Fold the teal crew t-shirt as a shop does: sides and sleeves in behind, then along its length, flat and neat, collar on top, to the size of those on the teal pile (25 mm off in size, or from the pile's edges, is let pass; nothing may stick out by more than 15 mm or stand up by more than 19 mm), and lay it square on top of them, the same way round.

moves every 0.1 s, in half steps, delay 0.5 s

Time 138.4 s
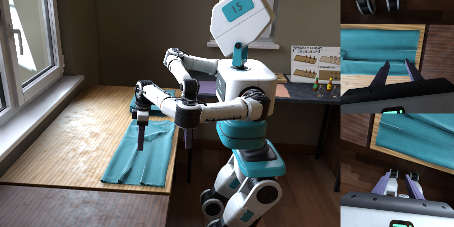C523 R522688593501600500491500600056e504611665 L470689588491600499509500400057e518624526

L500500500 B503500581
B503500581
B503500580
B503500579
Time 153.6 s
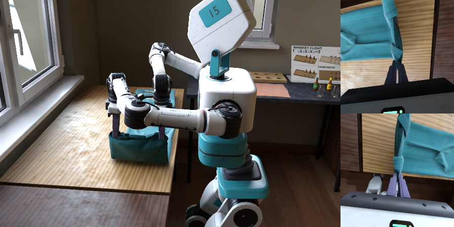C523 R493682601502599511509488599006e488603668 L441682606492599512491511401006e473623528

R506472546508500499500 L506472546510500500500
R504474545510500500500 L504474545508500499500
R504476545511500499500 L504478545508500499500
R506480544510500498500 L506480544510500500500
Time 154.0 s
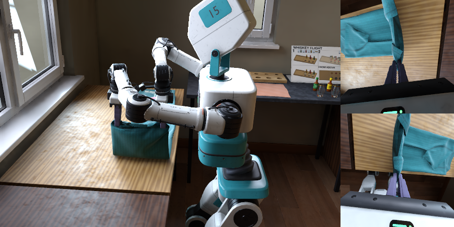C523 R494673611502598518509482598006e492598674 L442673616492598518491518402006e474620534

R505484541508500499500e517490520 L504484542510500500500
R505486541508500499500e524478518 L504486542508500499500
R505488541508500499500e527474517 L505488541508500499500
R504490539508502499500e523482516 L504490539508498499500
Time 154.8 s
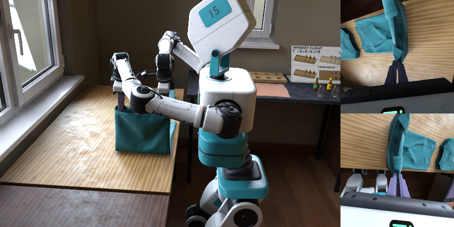C523 R496663631504595531508469595006e501593685 L444663636493595531491531405006e476617547

R503500531506500499500e514498514 L503500531507500501500
R503500528506500499500e515494510 L504500529506500499500
R504500527506500499500e516490506 L504500527506500499500
R504502524506500499500e515490507 L502502525506500499500
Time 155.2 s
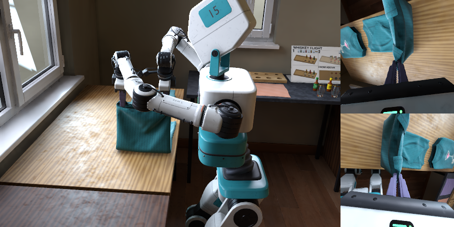C523 R497661640504593536508463593006e507589689 L445661644494593537492536407006e478618552

R502504523506500499500e513490506 L502504523506500499500
R502502520e513490503 L502504520
R501500511503500500500 L501502511
R500500503
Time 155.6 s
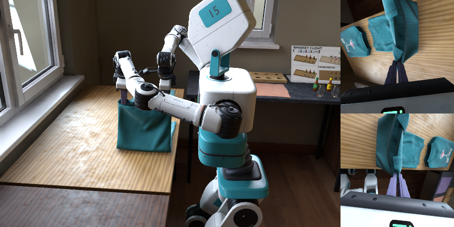C523 R498661647505591541508459591006e511588692 L446661651494591541492540409006e479618557

hold
hold
hold
hold
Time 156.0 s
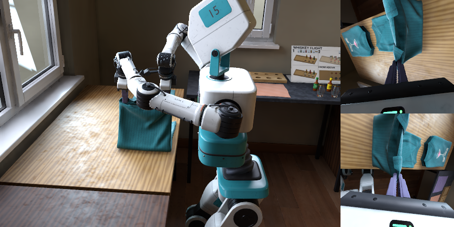C523 R499661652505590544508456590006e514585693 L447662656494590544492543410005e481619560

hold
hold
hold
hold
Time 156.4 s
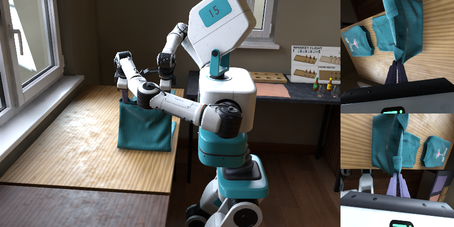C523 R499661652505590544508455589006e514585693 L447662657494590544492543410005e481619560

hold
hold
hold
L498500499
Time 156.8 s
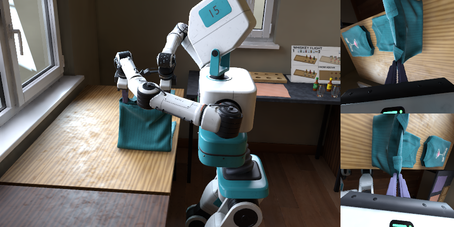C523 R499661652505590544508455589006e514585693 L447662657494590544492543410005e481619560

R498500499 B500500499
L498500499 B500500498
R498500499 L497500497 B500500497
R497500497 L497500495 B500500495
R497500497500498500500 L497500495500498500500 B500500494
R495500496 L495500493 B499500493
R494500495500498500500 L493500489502496501500 B499500492
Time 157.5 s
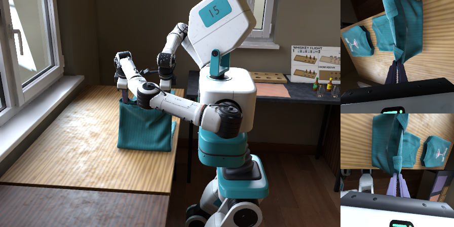C523 R499661652505590544508455589006e514585693 L447662657494590544492543410005e481619560

R494498492500496500500 L492500488 B500500491
R492500491 L492500488501498498500 B500500489
R491500492500496500500 L490500487501496498500 B500500488
R491500492500496500500 L490498484500496500500 B499500488
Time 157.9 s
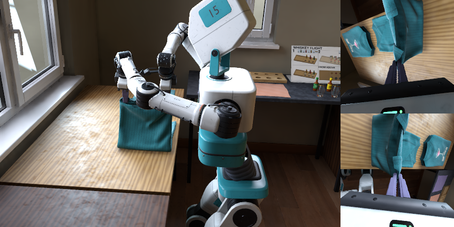C523 R499661653506590544509456589006e515585694 L447662658495590544492543410005e480619561

R489500488502496501500 L488498480500496500500 B499500487
R487500487502494501500 L487500479500496500500 B500500485
R486500489500494500500 L487500479500494500500e491494480 B500500484
R486500489500494500500 L485500477500494500500e491492477 B499500484
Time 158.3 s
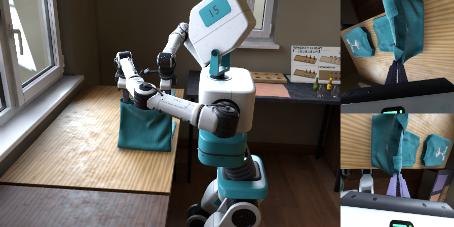C523 R500661653506590544509456589006e517585694 L448662658495589545491544411005e478620560

R486500486500494500500 L484498476500494500500 B499500483
R484498484500494500500 L482500472500494500500 B499500482
R482500485500494500500 L482500472500494500500 B500500481
R483500483500494500500 L482500472500494500500 B500500481
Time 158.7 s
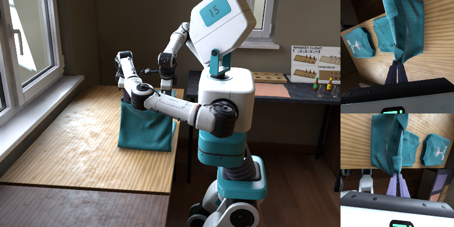C523 R500661653506589545510455589006e519585693 L448662659495589544490544411005e475620560

R483500483500492500500 L479500469500492500500 B499500480
R481500482499492502500e490494481 L478500467501492498500 B499500479
R480500481499492502500 L480500468500492500500 B499500478
R478500482500492500500 L477500468500492500500 B499500478
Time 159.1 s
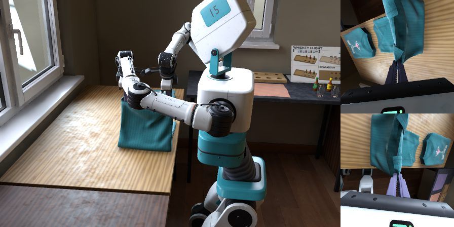C523 R501661654506589544510455589006e523585692 L449662660495590544490544411005e472619560

R478500482500490500500 L477500465500492500500 B499500478
R478500479500490500500 L477500462500492500500 B499500477
R478500479500492500500 L477500462500492500500 B499500477
R478500479500492500500 L475500464500490500500e490496465 B499500477
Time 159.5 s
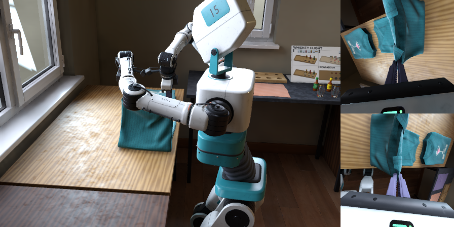C523 R501661654506590544511456589006e527584691 L449662660496589545490544411005e468620559

R477500478500490500500 L474500463500490500500e489494463 B499500476
R477500478500490500500 L475500461500492500500 B499500476
R477500478500492500500 L475500461500492500500 B500500476
R477500478500490500500 L474500463500490500500 B500500476
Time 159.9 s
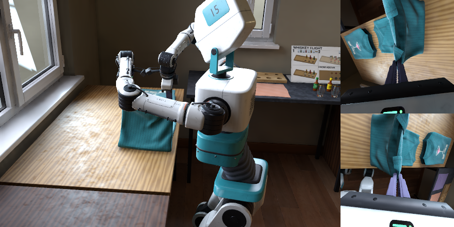C523 R501661655507590544511456589006e530584690 L449662661496589544489544411005e464620559

R475500480502490501500 L474500463500490500500 B499500476
R477500478500490503500 L475500461500490500500 B499500476
R477498478499490502500e487496479 L476498460500490500500 B499500476
R477500478500490500500 L474500460498490499500 B499500476
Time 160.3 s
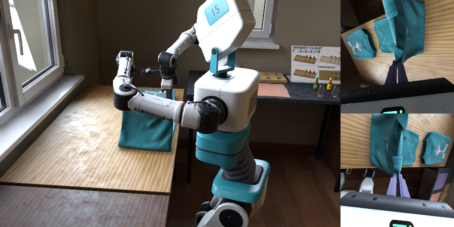C523 R501661655507590544511456589006e534585688 L450662661496590544488544411005e459620559

R477500478500490500500 L474500460498492499500 B499500476
R477500478500490500500 L475500461500492500500 B499500476
R477500478500492500500 L474500463500490500500 B499500477
R477500478500492500500 L474500463500490500500e493496458 B499500477
